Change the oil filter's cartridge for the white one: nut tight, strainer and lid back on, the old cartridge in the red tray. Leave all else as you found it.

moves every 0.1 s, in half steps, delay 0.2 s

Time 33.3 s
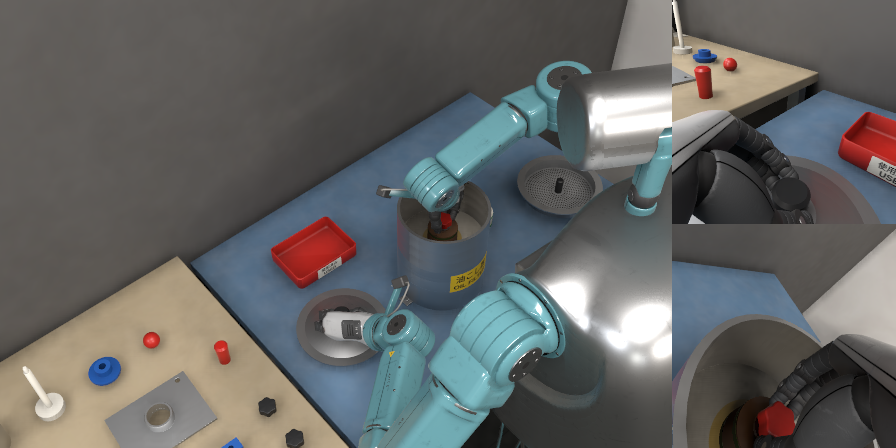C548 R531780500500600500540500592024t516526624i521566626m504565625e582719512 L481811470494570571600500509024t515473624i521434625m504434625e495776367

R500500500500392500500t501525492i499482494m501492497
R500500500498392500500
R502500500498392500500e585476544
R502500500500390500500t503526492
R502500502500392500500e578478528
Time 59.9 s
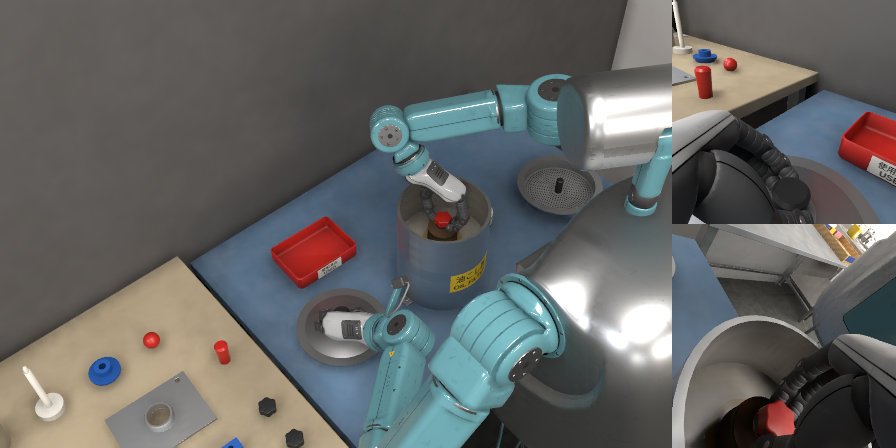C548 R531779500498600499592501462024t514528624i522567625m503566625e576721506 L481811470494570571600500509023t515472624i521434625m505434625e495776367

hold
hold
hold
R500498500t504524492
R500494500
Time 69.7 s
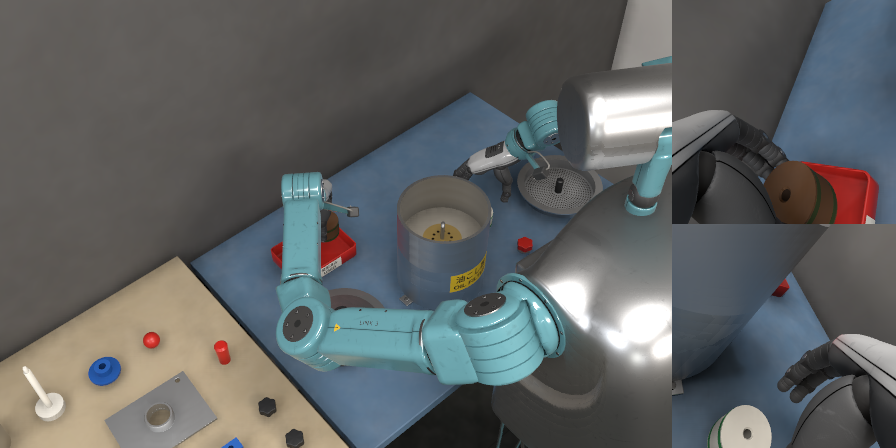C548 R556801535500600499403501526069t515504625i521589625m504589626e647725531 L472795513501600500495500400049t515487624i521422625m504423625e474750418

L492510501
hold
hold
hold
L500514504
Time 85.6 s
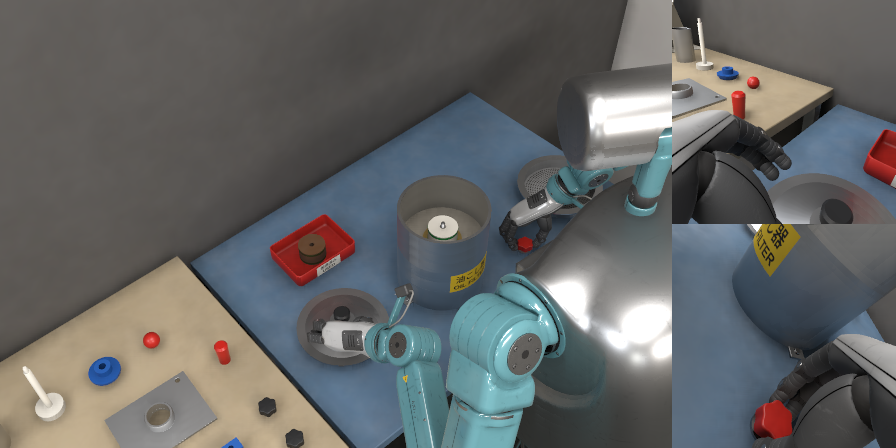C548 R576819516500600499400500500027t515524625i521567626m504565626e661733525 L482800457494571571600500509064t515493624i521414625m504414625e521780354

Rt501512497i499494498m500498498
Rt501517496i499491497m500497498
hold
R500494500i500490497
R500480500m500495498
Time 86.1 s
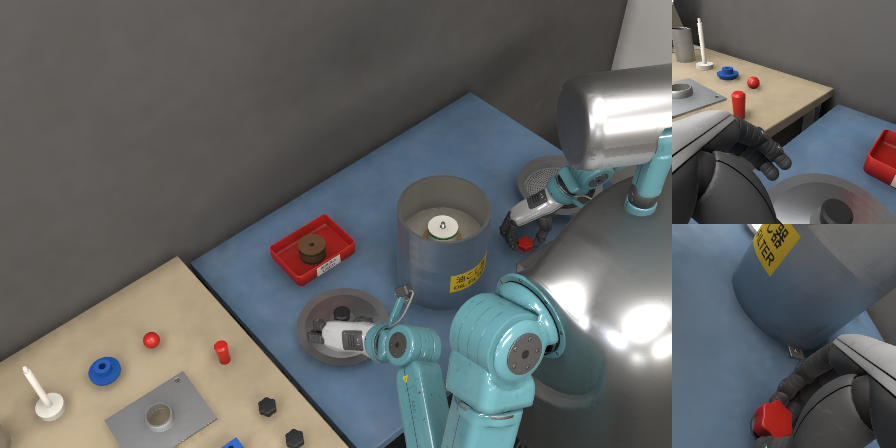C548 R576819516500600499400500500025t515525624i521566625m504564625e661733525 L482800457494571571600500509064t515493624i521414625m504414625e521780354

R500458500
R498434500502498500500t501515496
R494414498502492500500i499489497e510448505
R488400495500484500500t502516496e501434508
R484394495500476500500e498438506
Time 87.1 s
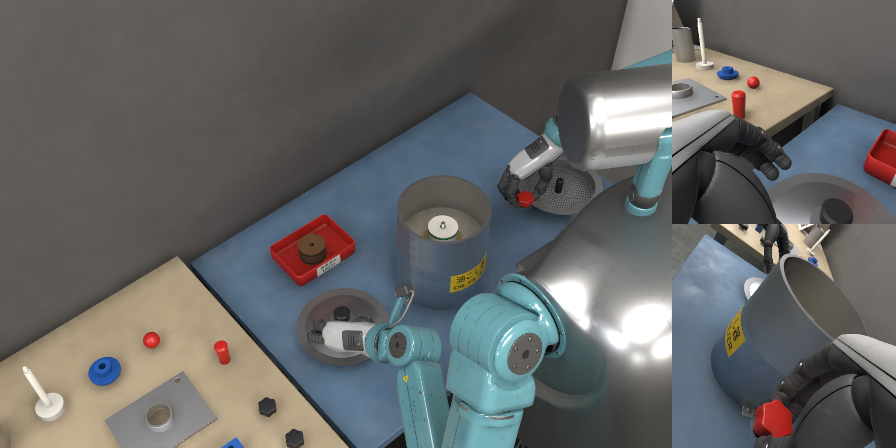C548 R571780514500600500403500474024t515526624i521566625m504563625e663713527 L482800457494571571600500509064t515493624i521414625m504414625e521780354

R445432480500462500500
R434448475500462500500
R422466470500464500500
R410482465500464500500e387494510
R402496465500464500500e378502501
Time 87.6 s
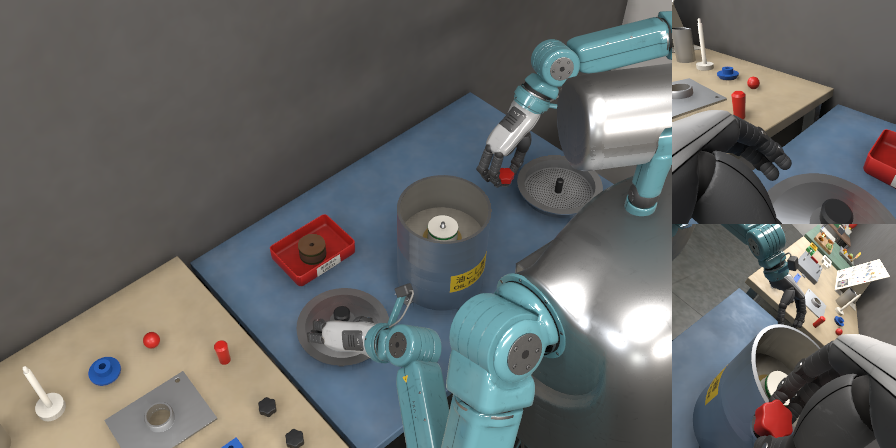C548 R557761509500600500418500443024t515526624i521566625m504563625e649706531 L482800457494571571600500509064t515493624i521414625m504414625e521780354

R398508463500464500500e372512491
R414528468500470502500e389522484
R441556478500480502500
R471564490500490502500
R490556497
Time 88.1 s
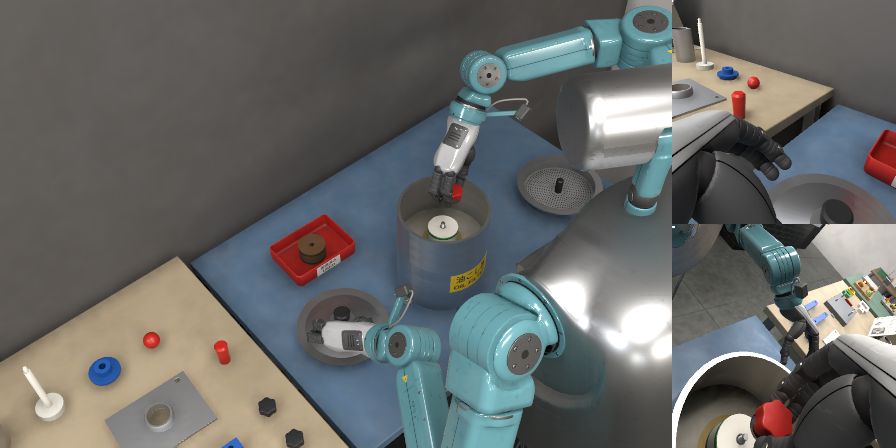C548 R533764500500600500439500421024t515526624i521566625m504563625e617708531 L482800457494571571600500509064t515493624i521414625m504414625e521780354

R498538500
R500528500502500500500 L500500500
R500516500502474500500
R500508500500430500500e445522480
R500502500500398500500e414518464
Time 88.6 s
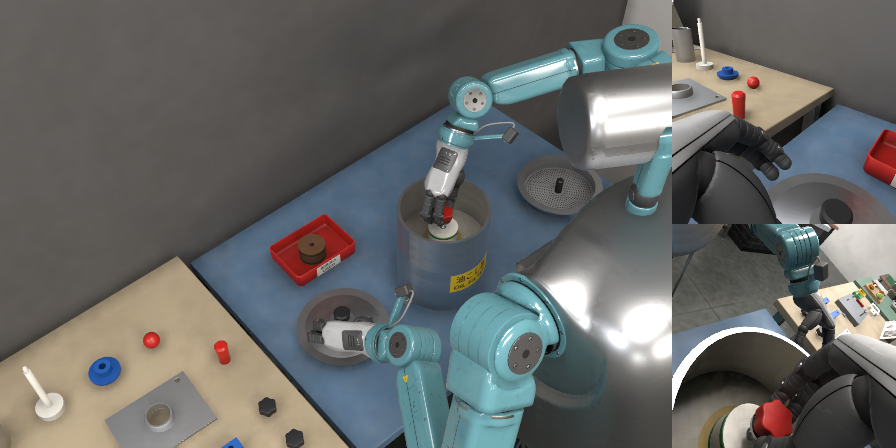C548 R531775500500600501443500418024t515526624i521566625m504563625e612716530 L482800457494571571600500509064t515493624i521414625m504414625e521780354

R498498500500386500500
R500498498500384500500
R500498498500384500500e401496427
R500500500502384498500
R500498500502386498500
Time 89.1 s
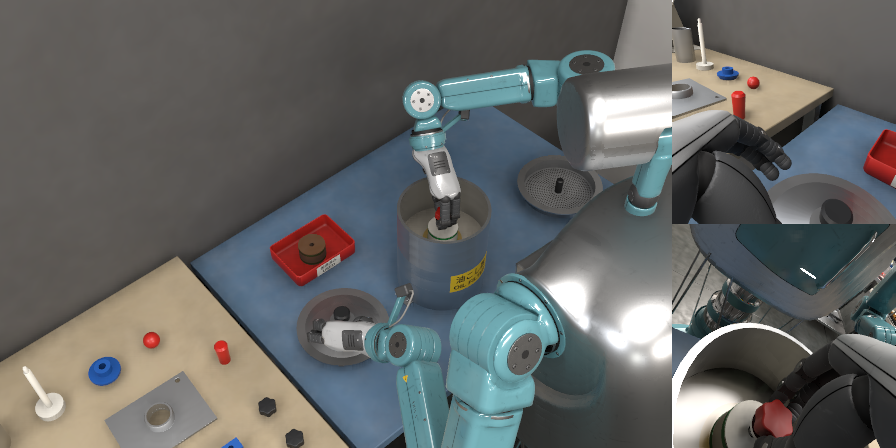C548 R531776499499600499532500405024t515526624i521566625m504563625e591720520 L482800457494571571600500509064t515493624i521414625m504414625e521780354

R500498500502386498500e444484440
R500498502502384500500
R500498502502408500500e482478477
R500498500502454500500
hold
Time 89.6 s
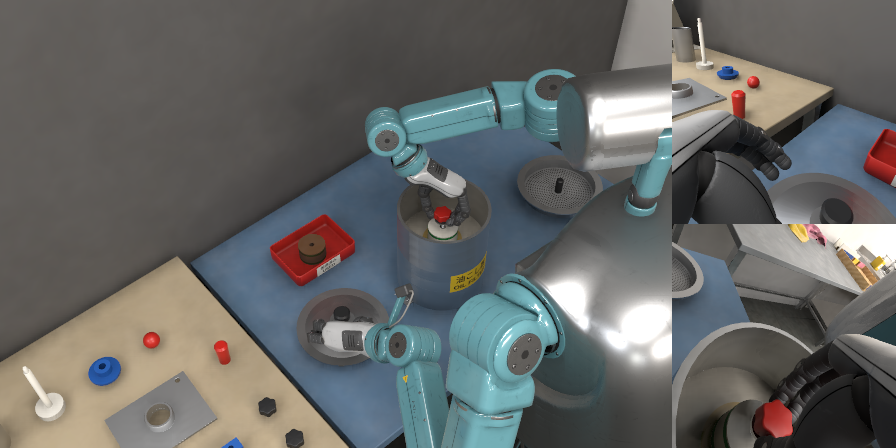C548 R531776499500600499598500479024t515526624i521566625m504563625e574717504 L482800457494571571600500509064t515493624i521414625m504414625e521781354

hold
hold
hold
R502502498502500498500
R502504498
R500508498502500500500
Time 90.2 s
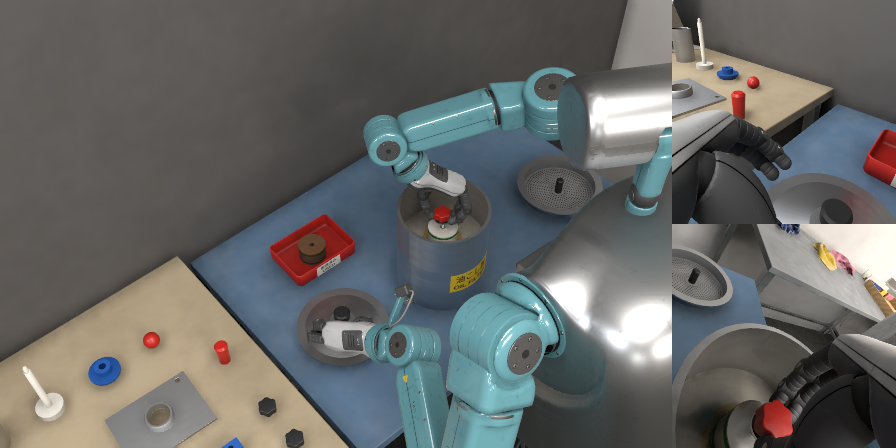C548 R531776499500600500599500490024t515526624i521566625m504563625e573716502 L482800457494571571600500509064t515493624i521414625m504414625e521780354

R500510498
R500512498
R500512500
R500512500e500516500
R500510500
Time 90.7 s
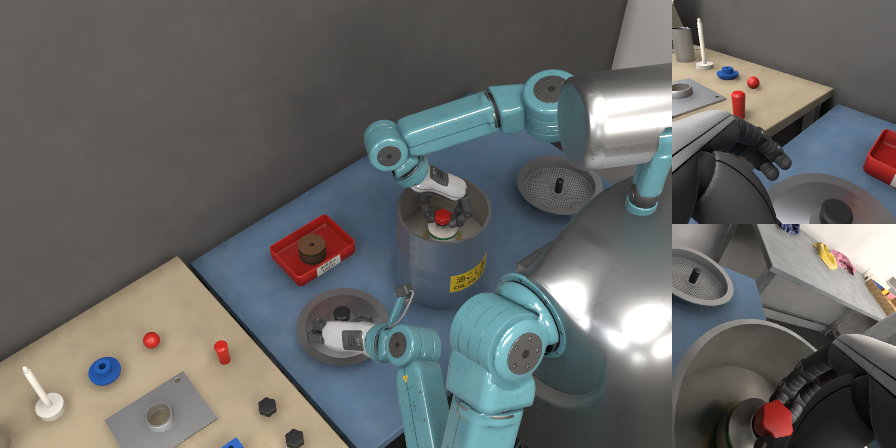C548 R531778499500600501599500490024t515526624i521566625m504563625e573717502 L482800457494571571600500509064t515493624i521414625m504414625e521780354

hold
R500500500
hold
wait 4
R498502502500546500500
R496502502500590500500t502522494i499483495m501494498
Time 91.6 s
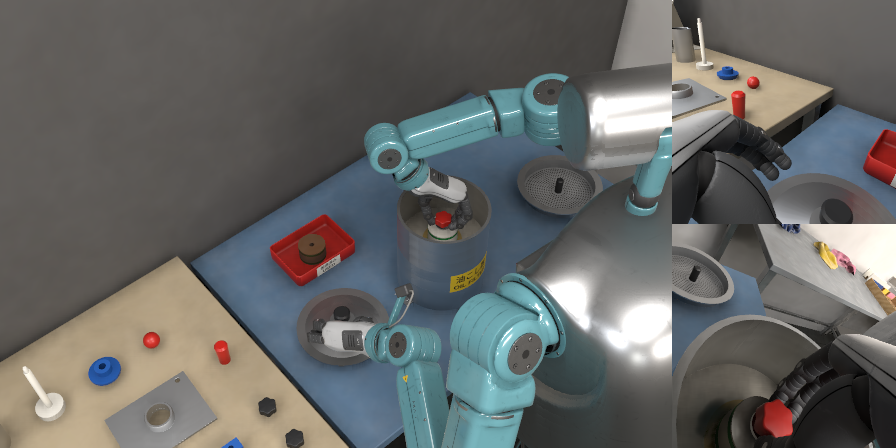C548 R531779499500600501599500490024t515526624i521566625m504563625e573719502 L482800457494571571600500509064t515493624i521414625m504414625e521780354

R496502502500610500500t503525492i499481494m501493497e526516530
R496502502500612500500m501492497
R496502504500614500500i498481493
R498502504500614500500e581508574
R498502506500614502500
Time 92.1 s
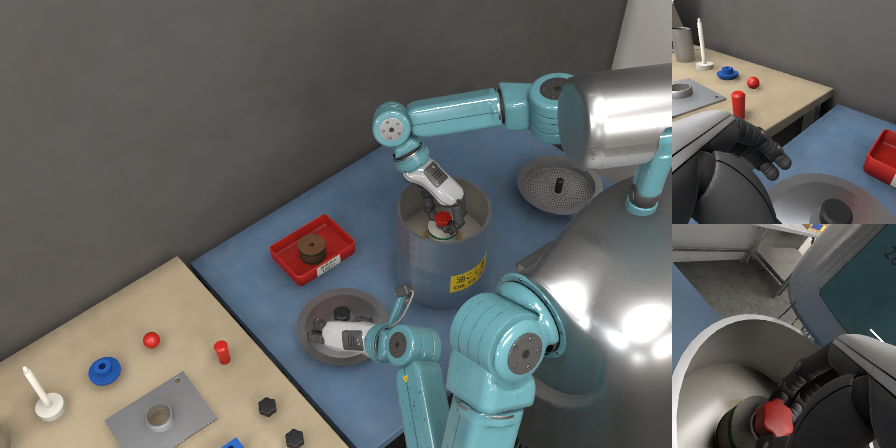C548 R531779499501600501568500427023t514527624i522566626m504563625e578722508 L482800457494570571600500509064t515493624i521414625m504414625e521780354

R498502506500614502500
R500502506500614502500e606496560
R500502506500614500500
R500502506500606502500
R502502506500598502500e566452525
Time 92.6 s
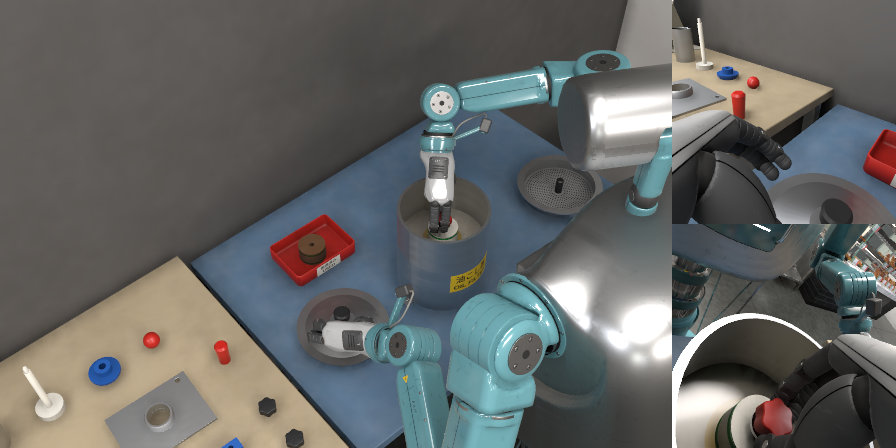C548 R530779500502600500473501404023t515527624i520567625m504562625e602723525 L482800457494570571600500509064t515493624i521414625m504414625e521780354

R502502504500588502500
R502502504500578502500
R502502504500570502500
R504502502500568500500e510488501
R504502500500572500500e510530503
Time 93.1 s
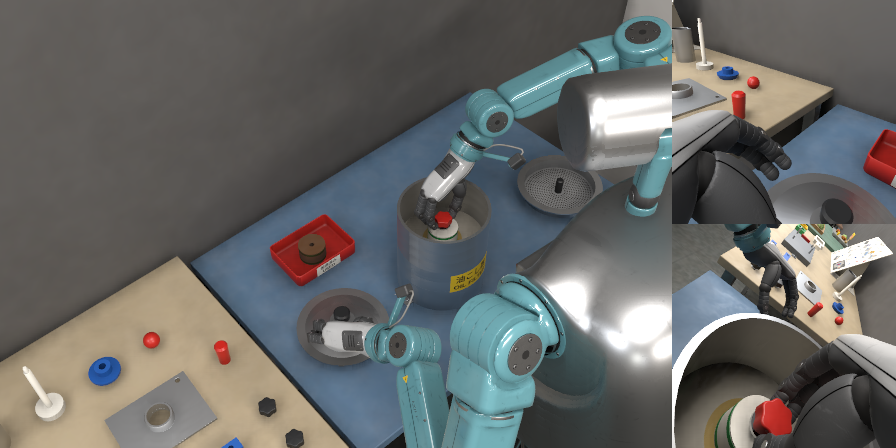C548 R531779500501600499409501458022t516527624i520566625m504562625e617712531 L482800457494571571600500509064t515493624i521414625m504414625e521780354

R502502502500580500500
R502502502500592500500
R502502502500604500500
R502502500502610500500t501525492i500481494m500494498
R502502500502612500500e412522468
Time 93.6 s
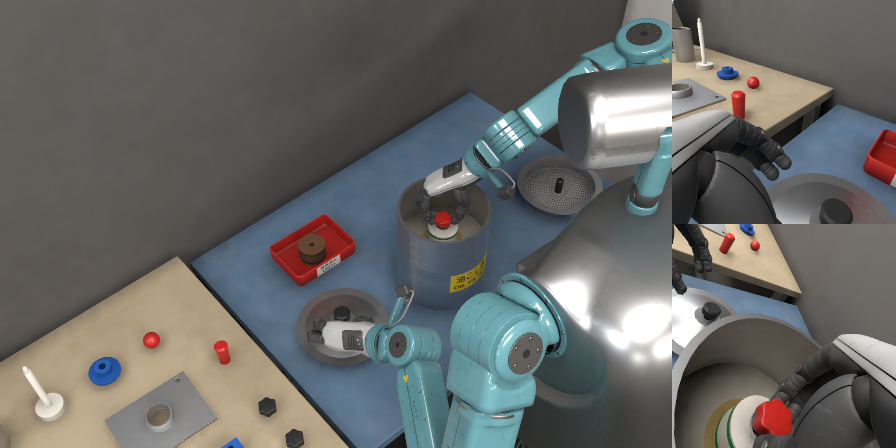C548 R531779500500600498403501526023t516527624i520566625m504562625e617715531 L482800457494571571600500509064t515493624i521414625m504414625e521780354

R502502500502614500500
R502502498502614498500e405514449
R502502498500614498500t505526491i498483494e408484443
R502502498500614498500e416470442
R500502498502614498500
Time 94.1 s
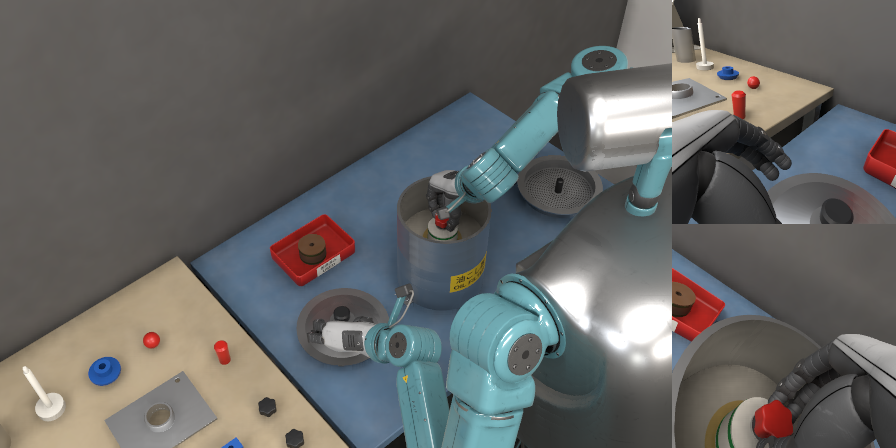C548 R531779500498600499471500596022t512526624i522565625m504562625e596722522 L482800457494571571600500509064t515493624i521414625m504414625e521780354

R500502498500614498500e444506448
R500502498500588500500e461494461
R500500498502544500500
hold
Rt506526492
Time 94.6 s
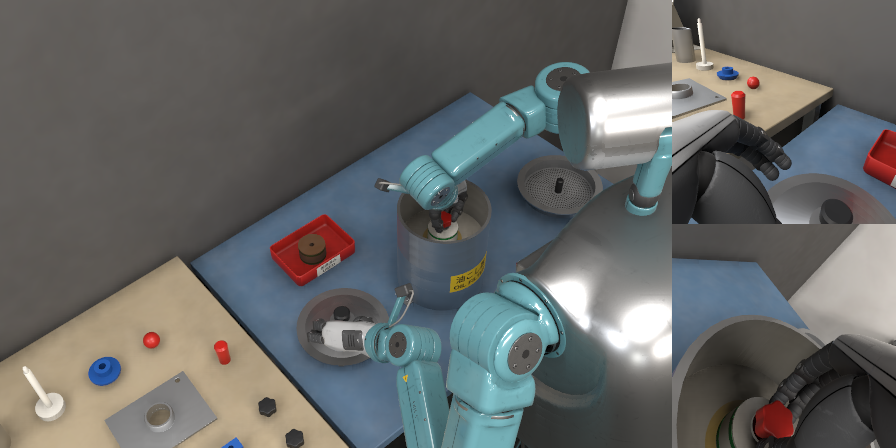C548 R532779500499600501562500578023t513526624i521565625m504562625e579719509 L482800457494571571600500509064t515493624i521414625m504414625e521780354

hold
Rt505520494i500487496m501496498
R500502500498498500500t501507499i500495499m500499500
R500502500498494500500t499500500i500501500m500501500
R500502502500492500500t499499500m500501500
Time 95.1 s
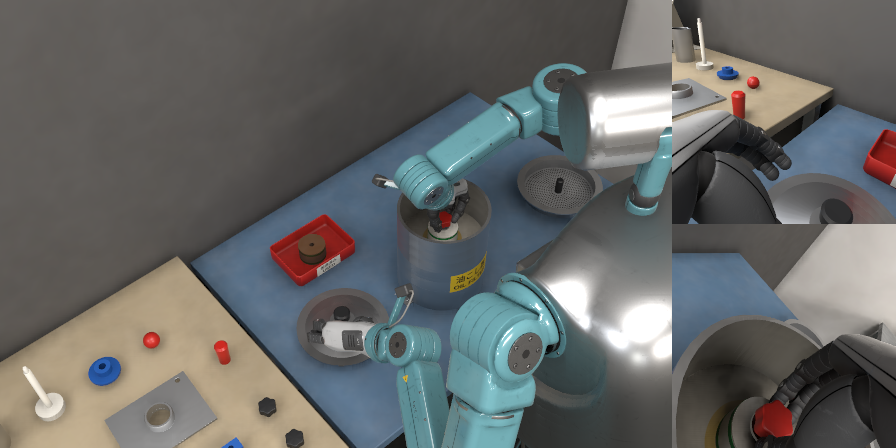C548 R532779499499600501566500575023t514526624i521566625m504562625e579719509 L482800457494571571600500509064t515493624i521414625m504414625e521780354

R498502500500486500500t499498500i499502500m500502500
R500502500500450500500t499498500i500502500m500503500e519500519
R500500502500412500500t500495500i500505500m500508500e539506539
R500500502500392500500t501496500i500506500m500509500
R500500500500388500500t501498500m500507500
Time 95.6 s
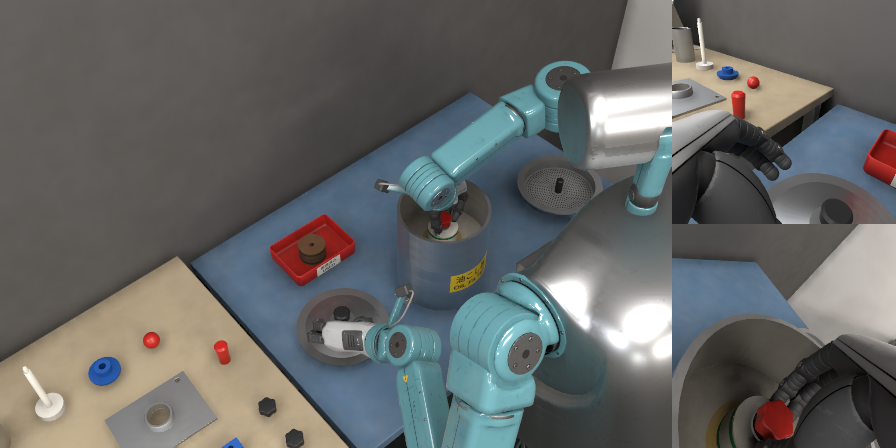C548 R532780499499600501552500586029t514523624i521569625m504565625e581718511 L482800457494571571600500509064t515493624i521414625m504414625e521780354

R500498500500388500500t501500500i500501500m500503500
R500500500500388500500
R500500500500388500500e587474546
R500500500498388500500
R500500502498390500500e586476532
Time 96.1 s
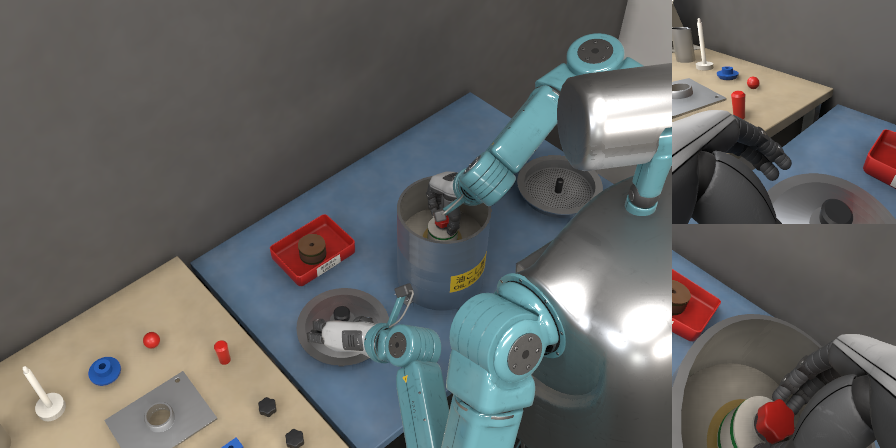C548 R531780500499600500455500589038t514520624i521574626m504573625e597714523 L482800457494570571600500509064t515493624i521414625m504414625e521780354

R500502502498392500500
R500500502500406500500
R498498504498424500500
R498500502498434500500e502464496
R498500504498438500500
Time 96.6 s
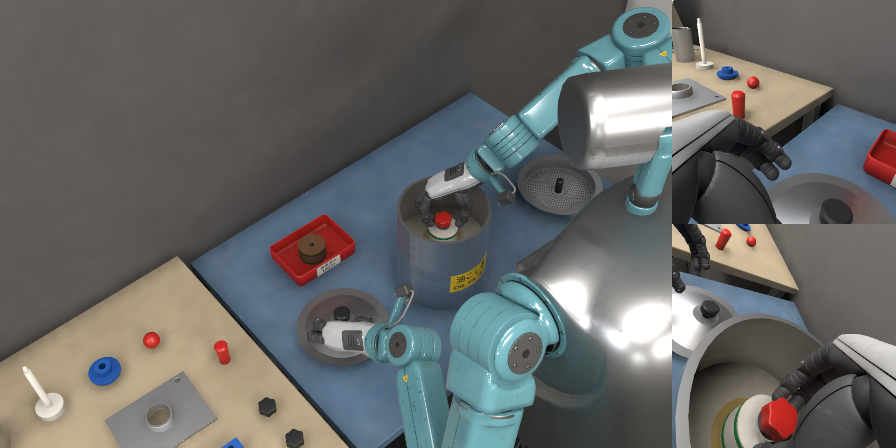C548 R532780499500600499401501513038t514520624i521573625m504573625e616708530 L482800457494571571600500509064t515493624i521414625m504414625e521780354

R496498504500440502500e500512502
R496498502500440502500e507556509
R500502500500438500500e502582506
R500500500500426500500e486592497
R502502498500410500500
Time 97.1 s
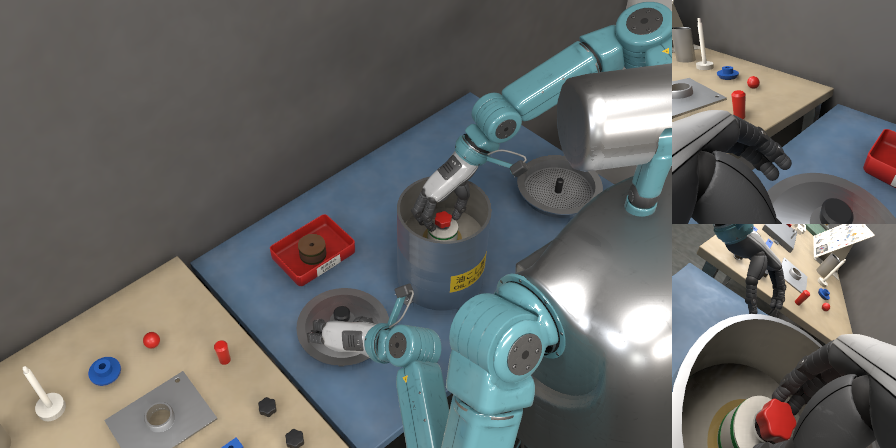C548 R531780500501600499409500458038t514520624i521573625m504573625e617708531 L482800457494571571600500509064t515493624i521414625m504414625e521780354

R500502500500396500500
R498500500500390500500
R498500498500388500500
R500500498502386500500e396496442
R500500500502386500500
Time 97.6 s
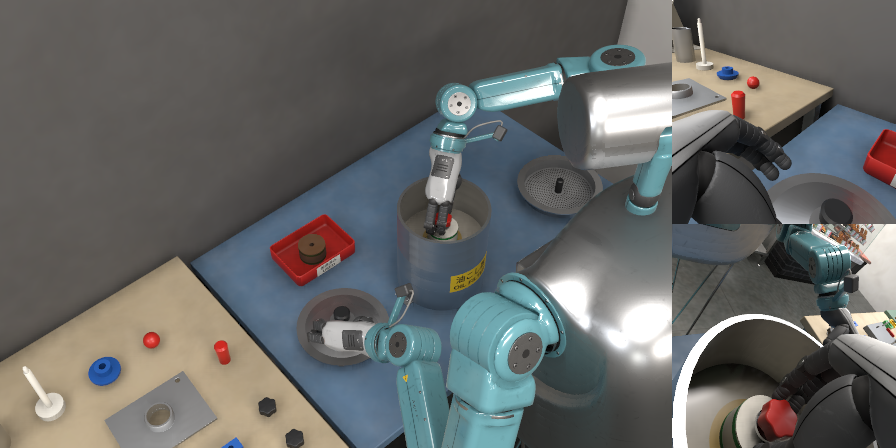C548 R531780500501600499469500405038t515520624i521573625m504573625e605724526 L482800457494571571600500509064t515493624i521414625m504414625e521780354

R500500502504386500500
R500500500504386500500e419482428
R500500502504386500500
R498498504504388500500
R500500504504388500500e472476468
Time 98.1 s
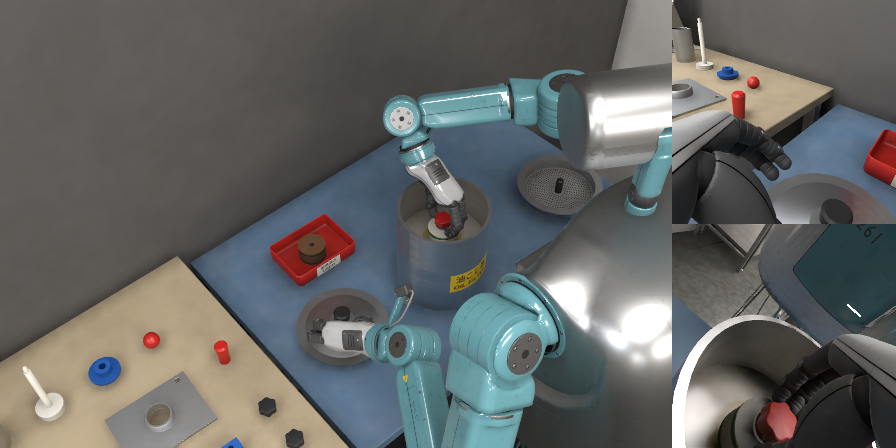C548 R531780499500600499566499424038t515520624i521573625m504573625e580723510 L482800457494571571600500509064t515493624i521414625m504414625e521780354

R500498502504414500500
R500500502502458500500
R500500502502490500500
hold
hold
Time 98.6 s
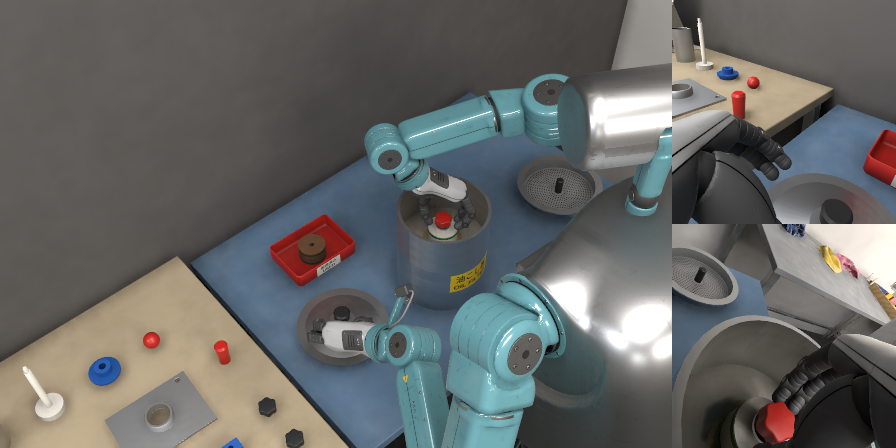C548 R531779500500600501600500494038t515520624i521573625m504573625e573719502 L482800457494571571600500509064t515493624i521414625m504414625e521780354

Rt501504500i500496500m500497500
Rt501506500i500495500m500495500
Ri500495500
Rt500505500i500494500m500495500
Rt500499500i500494500m500495500
Rt500499500i500499500m500495500
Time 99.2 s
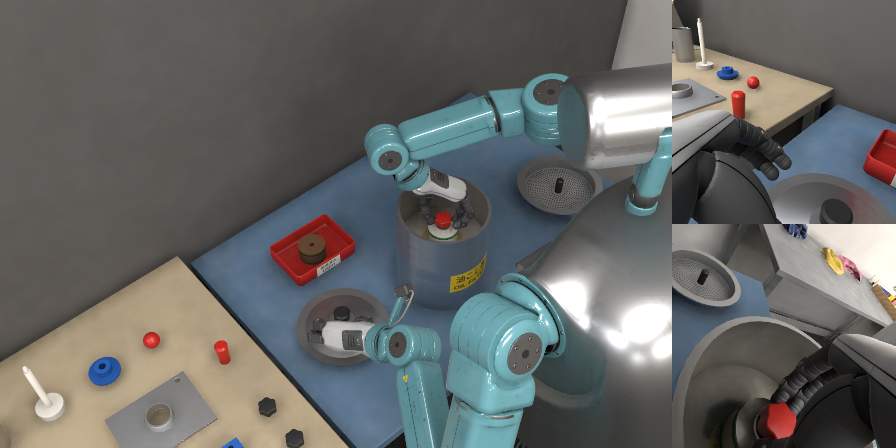C548 R531779500500600501600500494030t515524625i521569626m504569625e573719502 L482800457494571571600500509064t515493624i521414625m504414625e521780354

Rm500495500
Rt501509498i500494498m500499499
Rt501518496i500487497m501497498
Rt502523494i500484496m501495497
R498500500500510500500t502519495i499486496
R498500500500550500500t502519495m500494498
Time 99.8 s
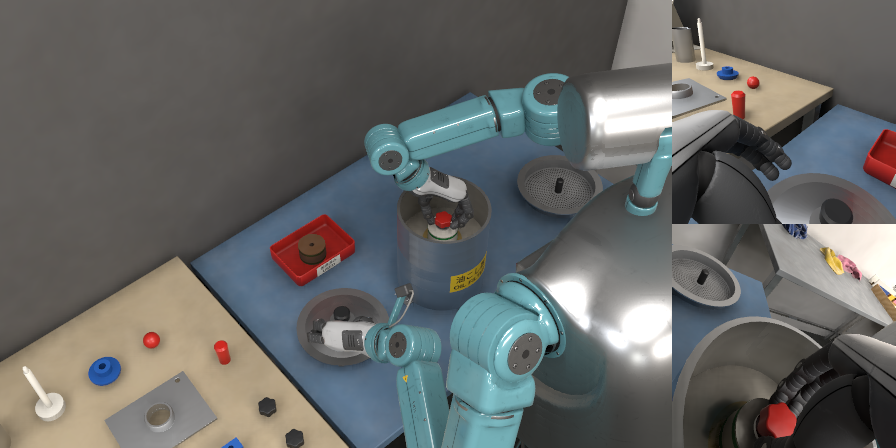C548 R531779500500600501600500494025t515526624i522566626m504565625e574719503 L482800457494571571600500509064t515493624i521414625m504414625e521780354

R500500500500590500500
R500502500500610500500t502520494i499485495m500493498e528514532
R498502500500614500500t503523493i499483494m501492497
R498500500500614500500t503525492i499482494
R498500502500614502500t503525491i498481493m501491496e583510574
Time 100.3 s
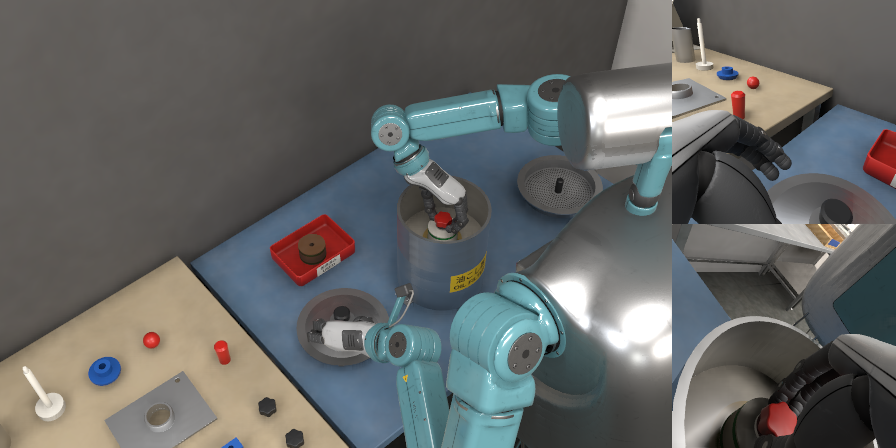C548 R531780500501600502576500435024t515527624i522566626m504565625e576722506 L482800457494571571600500509064t515493624i521414625m504414625e521780354

R498502502500614502500m500491497
R500500502500614502500e603500570
R498500502500614502500
R498500504500612502500e599486547
R500500504500606502500
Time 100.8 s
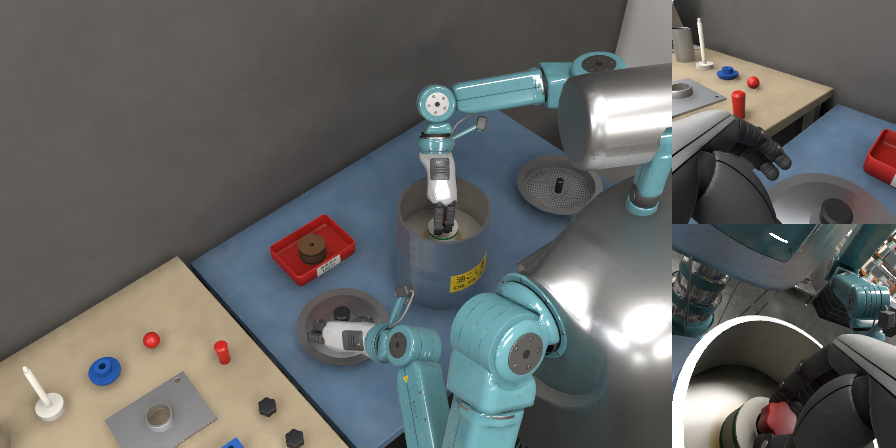C548 R531780500502600500483501402023t516527624i521566626m504565625e598724523 L482800457494571571600500509064t515493624i521414625m504414625e521780354

R500502504500598502500e565450523
R500500504500586502500
R500500504502576502500
R500502504502568500500
R502502502500568500500e510494503
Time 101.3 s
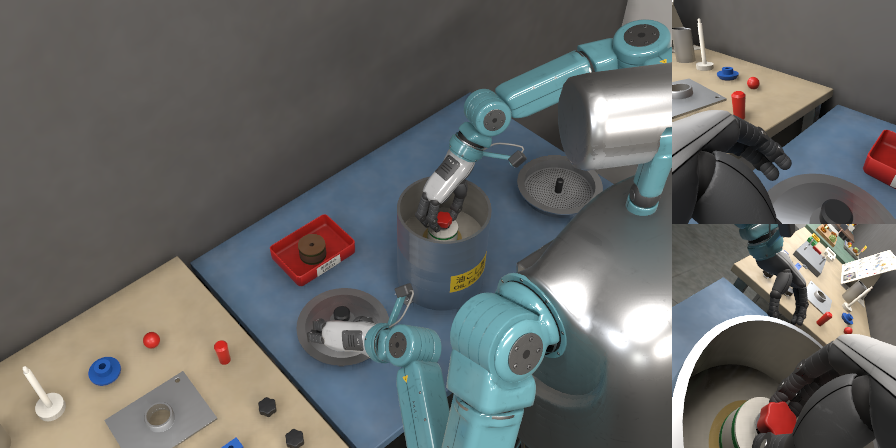C548 R531780499501600499413500451023t517527624i521566626m504564625e617715531 L482800457494570571600500509064t515493624i521414625m504414625e521780354

R502502502500574500500e512536505
R502502504502582500500t500525492
R500500504502592500500
R500502504502604500500
R500502504502612500500e426526475
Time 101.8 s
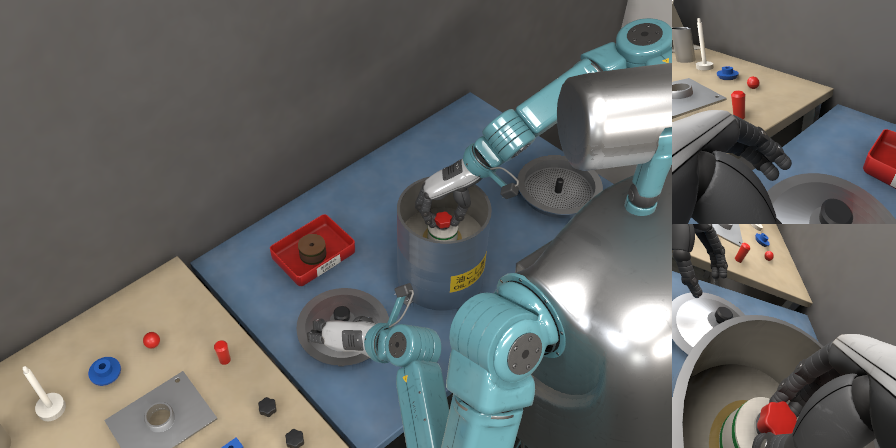C548 R531780499500600498401501517023t517527624i521566626m504564625e619715531 L482800457494571571600500509064t515493624i521414625m504414625e521780354

R502500502502614500500
R502500502502614500500e407524455
R502502502500614498500e407514449
R502502502500614498500e410482445
R502500500502614498500e420468444
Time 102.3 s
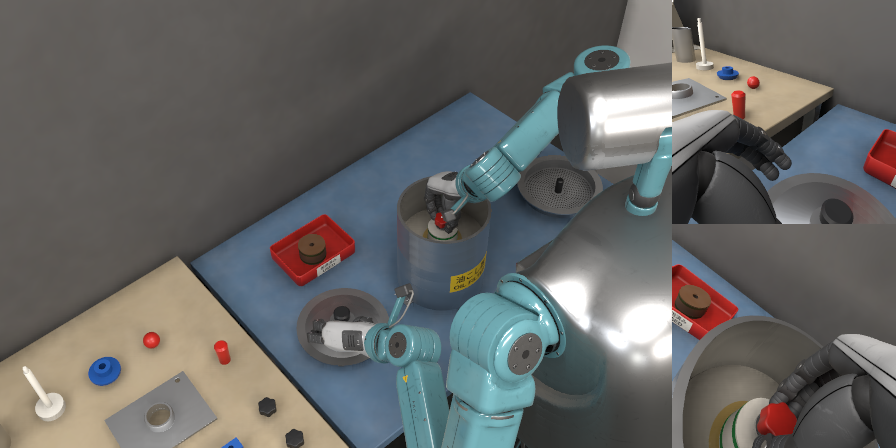C548 R531780500498600499462500592024t516526624i521565625m504564625e600722524 L482800457494571571600500509064t515493624i521414625m504414625e521780354

R502500500502614500500e434492445
R502500500502614500500e447502450
R502500500500584500500e463496463
R500500500500540500500
hold
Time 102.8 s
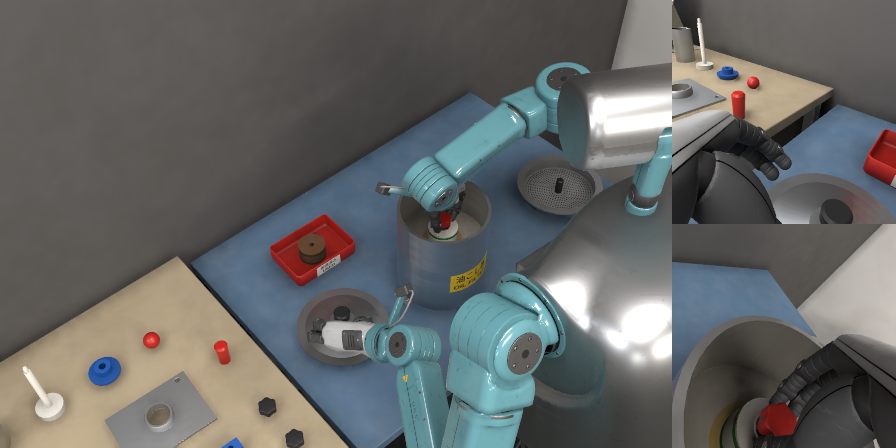C548 R531780500499600501559500581024t515526624i521565625m504564625e581720511 L482800457494571571600500509064t515493624i521414625m504414625e521780354

hold
hold
R502500500500496500500t500519495i500487497m501495498
R502500500500492500500t500505499i500496499m500498499
R500500500500492500500t500499500i500501500m500501500
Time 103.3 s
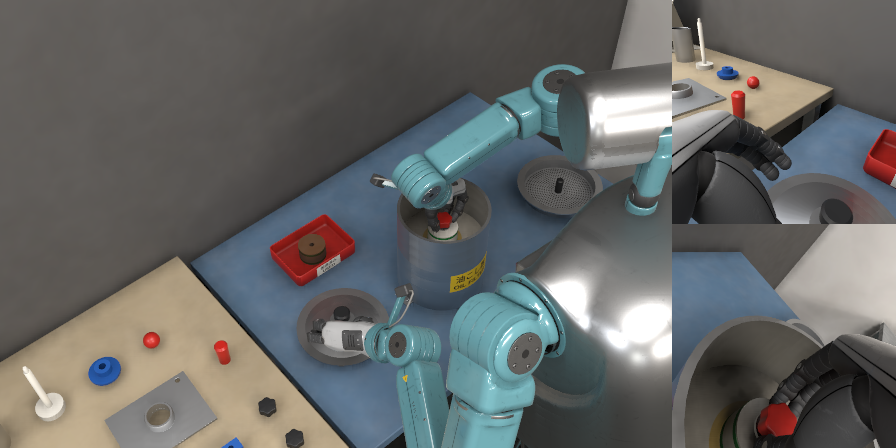C548 R531780500499600501566500575024t515526624i521565625m504564625e579719508 L482800457494571571600500509064t515493624i521414625m504414625e521780354

R500500500500486500500t500499500i499502500m500502500
R500500500500450500500t500499500i499502500m500502500e521502522
R500500500500412500500t499498500i500502500m500503500
R500500500500392500500t499495500i500506500m500507500e549464546
R500500500500388500500i501505500
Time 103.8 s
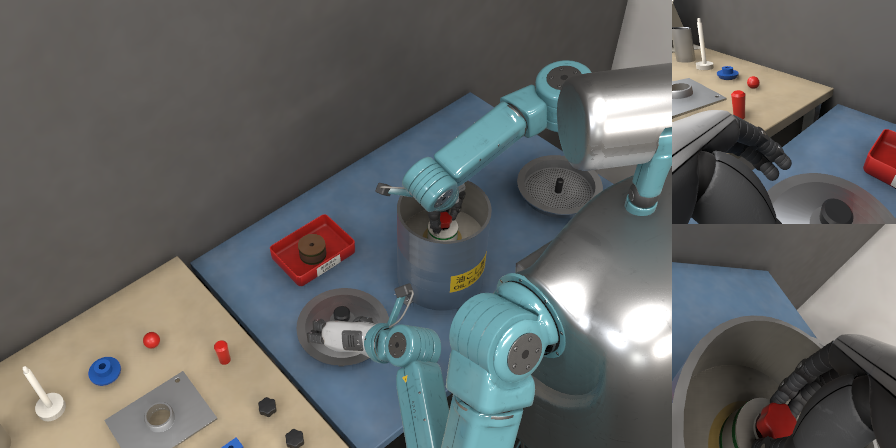C548 R531780500499600500543500590029t516523625i520568626m504567625e580719510 L482800457494571571600500509064t515493624i521414625m504414625e521780354

R500500500500390500500t500498500i500503500
R502500500500390500500
R502500502498390500500t500501500
R500500502498390500500e589480543
R500500500498388500500
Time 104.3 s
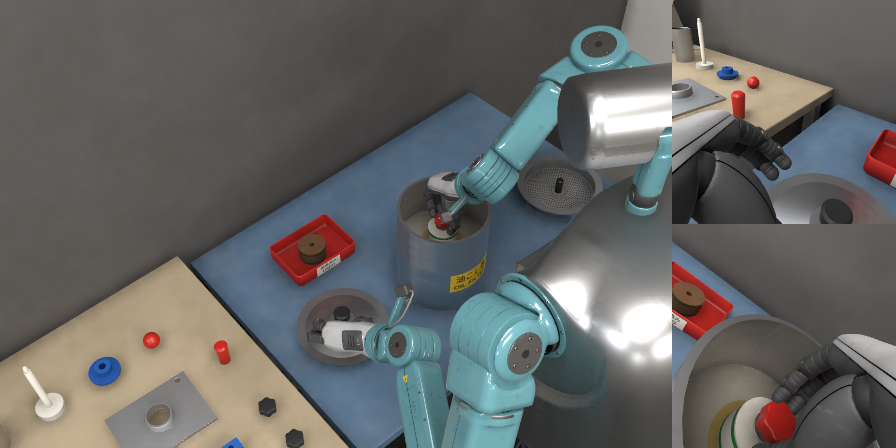C548 R531780500499600500447500585038t515520625i521573626m504573625e596711523 L482800457494571571600500509064t515493624i521414625m504414625e521780354

R500498500498392500500e569474521
R500498502498408502500
R498498502498426502500
R498500502500436500500
R498500504500440500500
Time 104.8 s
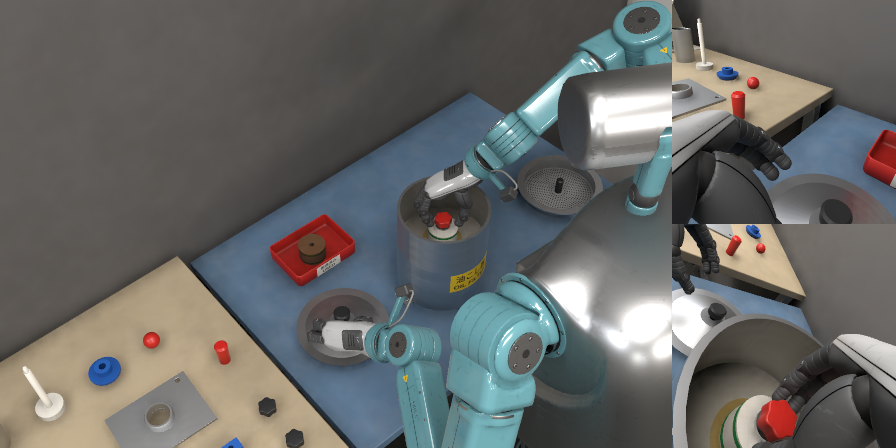C548 R532780499500600499400500508038t515520625i521573626m504573625e615705530 L482800457494571571600500509064t515493624i521414625m504414625e521780354

R498500504500442500500e496506500
R498498502500444502500e511552511
R500500500500444500500e513582513
R500502500500434500500e498598504
R500500500500416500500e473594492
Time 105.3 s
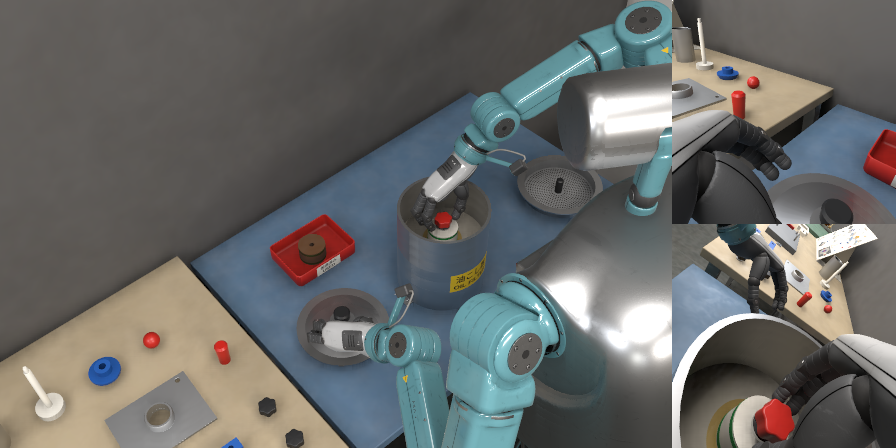C548 R531780500501600499410500457038t515520625i521573626m504573625e616705530 L482800457494571571600500509064t515493624i521414625m504414625e521780354

R500500498500400500500
R500500498500392500500
R500500500500388500500
R500500500502388500500e396498444
R500500498502388500500
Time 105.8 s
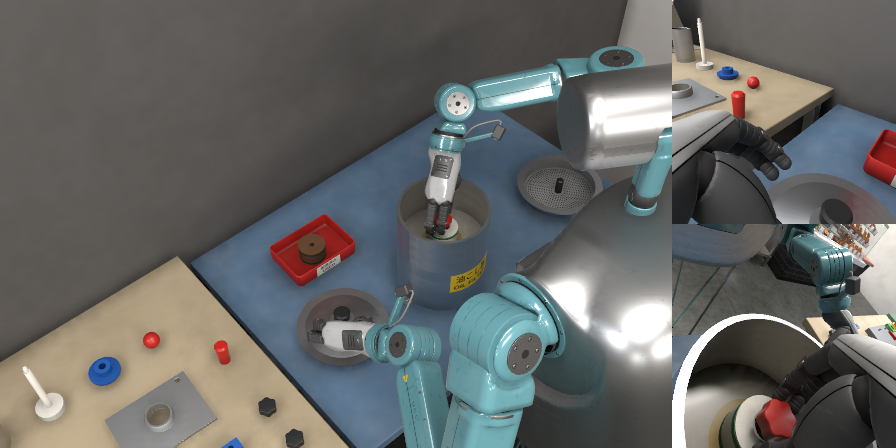C548 R531780500501600499471500404038t515520625i521573626m504573625e607725527 L482800457494571571600500509064t515493624i521414625m504414625e521780354

R498500500502388500500
R500502500504386500500e413484428
R500500502504386500500
R500498502504388500500
R500498502504388500500e467476462
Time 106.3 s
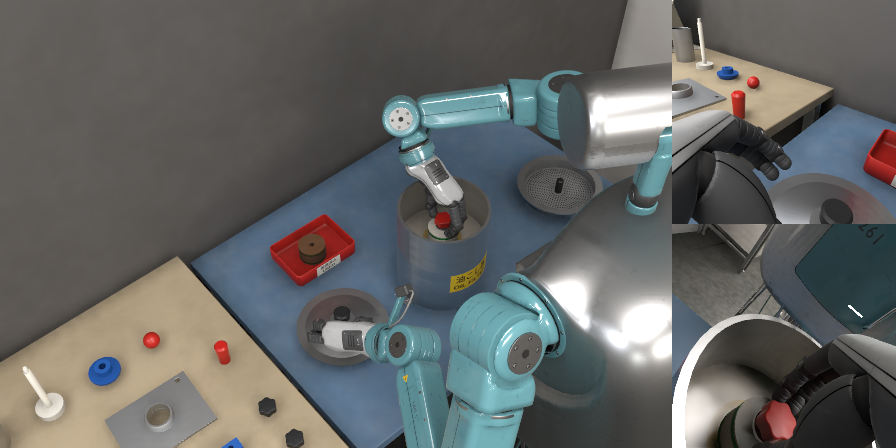C548 R531780499500600499566499425038t515520625i521573626m504573625e582724511 L482800457494571571600500509064t515493624i521414625m504414625e521780354

R500498504506404500500
R500500504504446500500
R500500502502482500500
hold
hold
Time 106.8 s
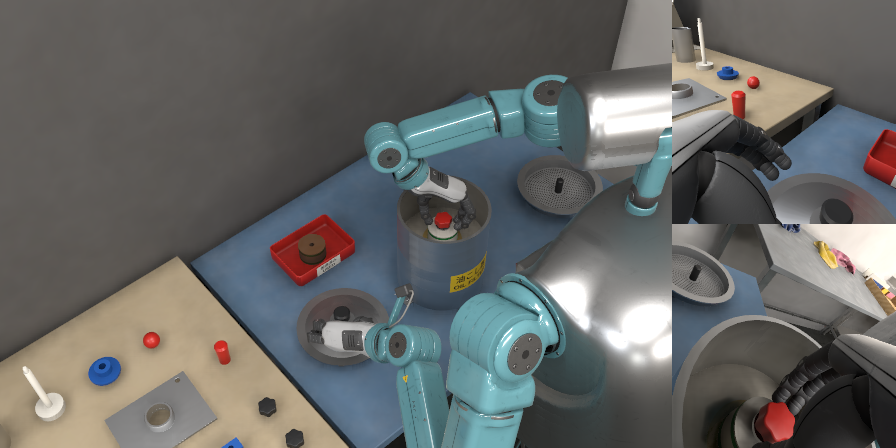C548 R531780500500600501600500490038t515520625i521573626m504573625e574719503 L482800457494571571600500509064t515493624i521414625m504414625e521780354

Rt500503500i501497500m501498500
Rt500506500i501494500m501495500
Ri500494500
Rt500505500i500494500m500495500
Rt500500499i500494500m500495500
Ri500499500m500495500
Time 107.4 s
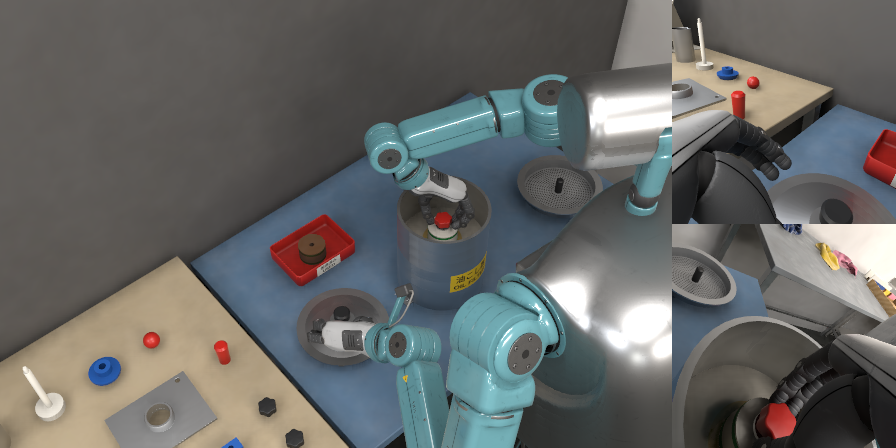C548 R531779500500600501600500490029t515524625i521568626m505569625e574719503 L482800457494571571600500509064t515493624i521414625m504414625e521780354

Rm500498500
Rt501511498i499492498m500499499
Rt501519496i499486496m500496498
Rt502521495i499485495m500495497
R498500500500504500500m500494498
R498500500500536500500i499485495
R500500500500580500500e509510513
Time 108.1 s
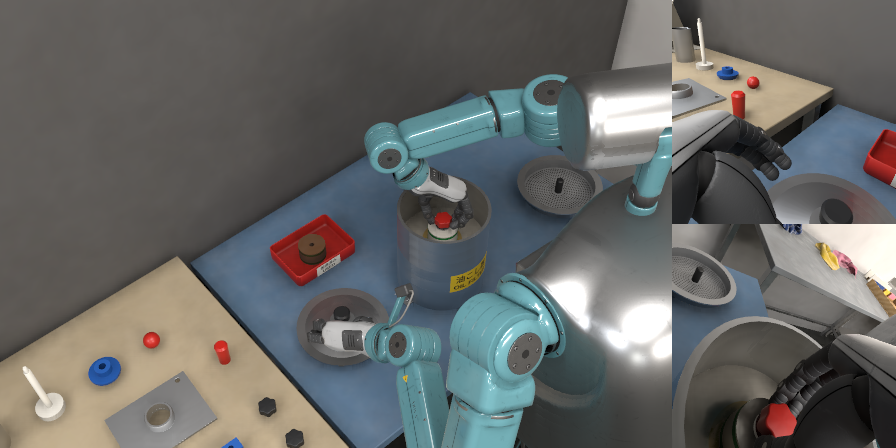C548 R531780500500600501600500490024t515526624i521565626m504566625e574719503 L482800457494571571600500509064t515493624i521414625m504414625e521780354

R500500500500606500500t502522493i499483494m500493497
R498500500500612500500t502523493i499482494
R498500500500612500500t503525492i499481494m500492497e560512560
R498500500500612500500i499480493
R498500502500612502500m501492497e591506573
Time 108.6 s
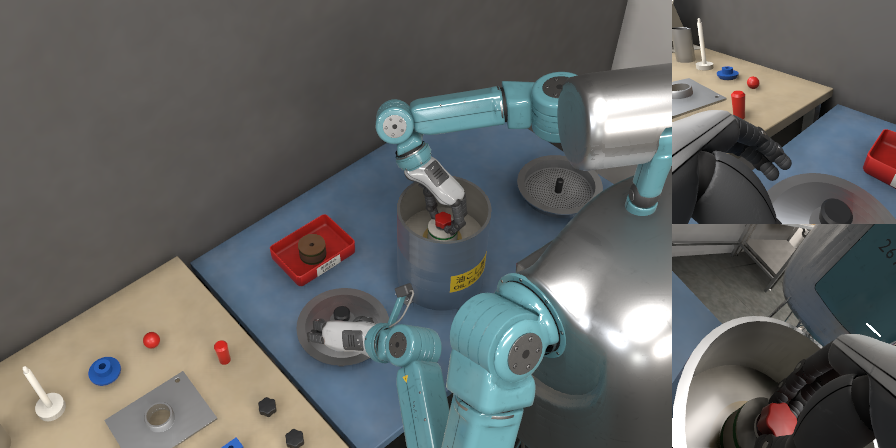C548 R531780500501600501564500423024t515527624i521566626m504566625e578722508 L482800457494571571600500509064t515493624i521414625m504414625e521780354

R498500502500612502500
R498500502500612502500e604498560
R498502502500612502500
R498500504500608502500e589478539
R498500504500600502500e570456527
